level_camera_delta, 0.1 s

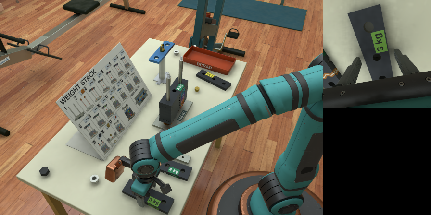R -54 890 465, 0 100 0, -45 0 -89, 74. Base. Camera 914, 0 71 71, 100 0 0

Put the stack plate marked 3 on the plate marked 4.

R500510500500500500500 B500500500
